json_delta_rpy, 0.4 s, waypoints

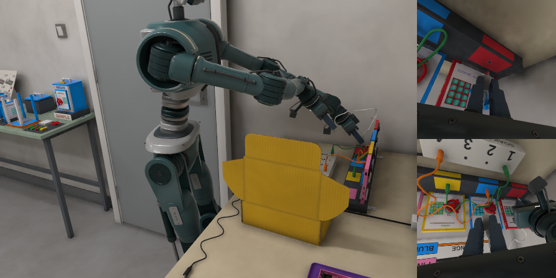R 561 134 199, 62 15 -77, -24 97 -1, 11. L 699 285 81, 63 10 -77, -16 99 0, 10. Base. Camera 395 -1172 676, -22 90 -38, 97 22 -6

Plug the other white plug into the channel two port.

{"right": {"position": {"x": -0.2, "y": -0.2, "z": 0.3}, "grip": 0.00}, "left": {"position": {"x": -0.9, "y": 0.4, "z": -6.6}, "rotation": {"roll": -0.5, "pitch": -0.1, "yaw": -0.5}, "grip": 0.00}, "base": {"forward": -0.2, "left": 0.0, "turn_left": 0.0}}
